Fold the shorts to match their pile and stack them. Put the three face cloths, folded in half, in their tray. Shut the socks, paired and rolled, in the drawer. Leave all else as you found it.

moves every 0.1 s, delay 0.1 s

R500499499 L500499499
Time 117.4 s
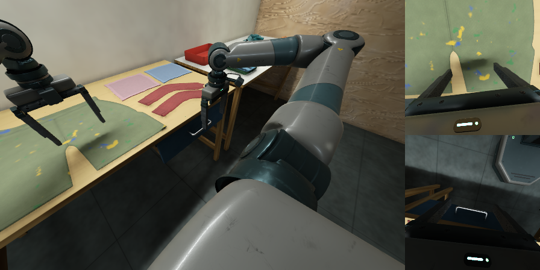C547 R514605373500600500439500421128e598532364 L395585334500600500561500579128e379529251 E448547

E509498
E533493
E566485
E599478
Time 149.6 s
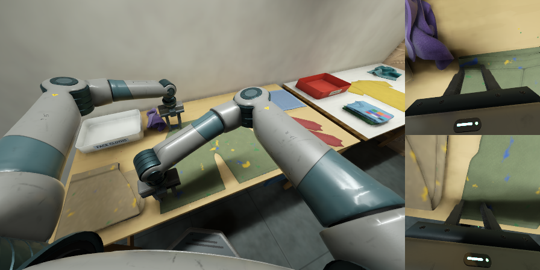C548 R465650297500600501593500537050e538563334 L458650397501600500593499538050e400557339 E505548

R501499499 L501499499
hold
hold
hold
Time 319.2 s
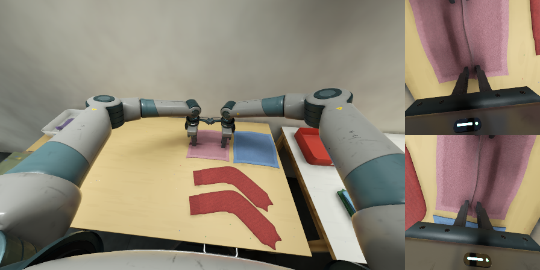C548 R532668379500600500508500600021e592562332 L488668383500600500491500400020e417574342 E505548

R500502498500500500496 L500502498500500500496
L499501498
R501502499500500500496 L499501498500500500496
hold
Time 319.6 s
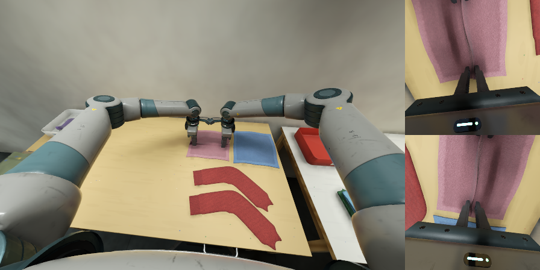C548 R532668379500600500508500600014e592562332 L488668383500600501491501400014e417574342 E505548

R501501499500500500496 L499502499500500500496
hold
R501502499500500500497 L499502499500499501497
hold
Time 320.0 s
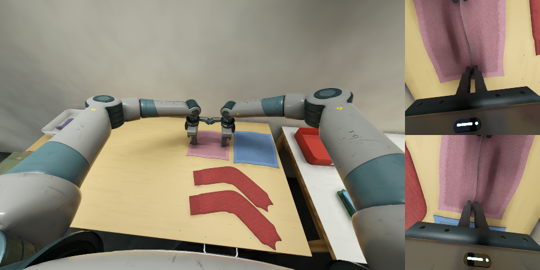C548 R532668379500600500508500600008e592562332 L488668383500600501491501400009e417574342 E505548

R501502499500500500497 L499502499
hold
L499502499499500500497
hold
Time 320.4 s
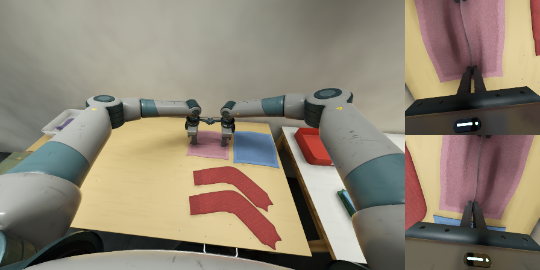C548 R532668379500600500508500600006e592562332 L488667383500600501491501400006e417574342 E505548

L498502499
R501502499500500499506
hold
hold
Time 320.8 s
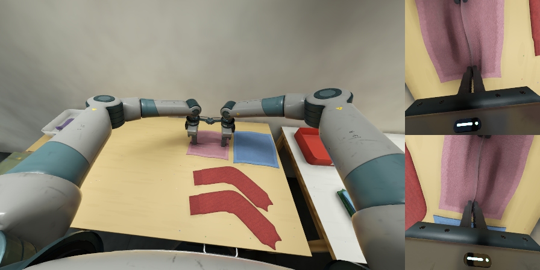C548 R532668379500600500508500600006e592562332 L488667383500600500491500400006e417574342 E505548

hold
hold
R501490499 L498491498
R501478499 L498479498
R501468499 L498469499
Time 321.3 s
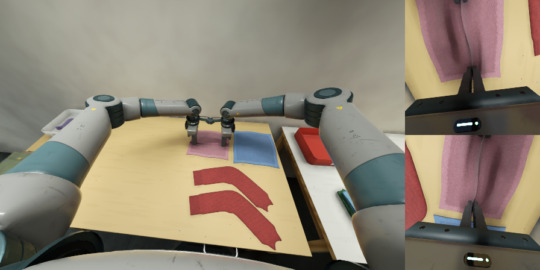C549 R532666379500600500508500600006e592560331 L488665382500600500491500400005e417573342 E505548

R501462499 L499464499500500500506
R501462498 L499462498
R501462499 L499462498
R501463499 L499463498500500501500
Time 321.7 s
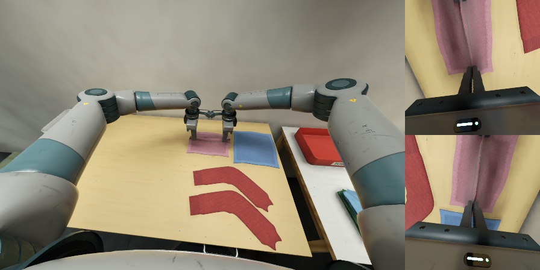C548 R532653379500600500508500600006e595553331 L487653382500600500491500400005e414567343 E505548

R501463500 L500464499e499478502
R500463499 L500464499
R500463499500501500500 L500463499
R500463499 L499463499
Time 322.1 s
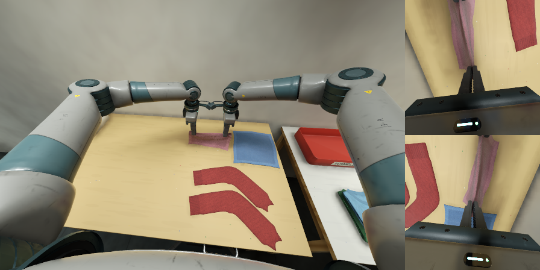C549 R532641379500600500508500600006e597546330 L488641382500600500491500400005e413559343 E505548

R501463499e500478498 L499463499
R501463499 L499464499
R501463499 L500463498
R500463499 L500463498
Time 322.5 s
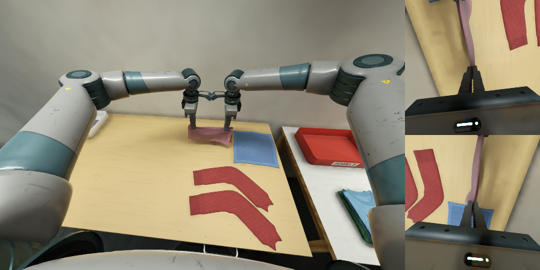C549 R532629379500600500509500600006e598538329 L487629382500600500491500400005e412553343 E505548

R500465499 L500465498
R501474499 L500475499
hold
hold
